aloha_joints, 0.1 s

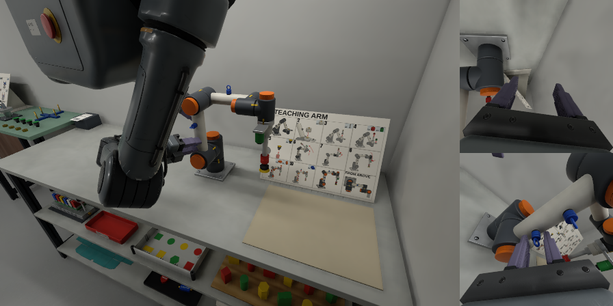R joints -26 -8 -68 83 76 17 119, 254 52 194, 97 -15 -21, 12 -48 87, 32. L joints 3 57 -24 105 -42 -3 16, 461 248 211, 44 -61 -66, 90 30 32, 72. Torso joints 612. Base. Camera -239 -515 585, 67 55 -51, 61 -79 -5
[0.044, 0.999, -0.414, 1.838, -0.725, -0.055, 0.278, 0.76, -0.461, -0.143, -1.179, 1.450, 1.328, 0.293, 2.084, 0.34, 0.612, 0.000, 0.000, 0.000]

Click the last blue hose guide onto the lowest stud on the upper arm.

[0.043, 0.999, -0.414, 1.839, -0.724, -0.055, 0.278, 0.76, -0.473, -0.140, -1.185, 1.454, 1.334, 0.302, 2.086, 0.34, 0.612, 0.000, 0.000, 0.000]
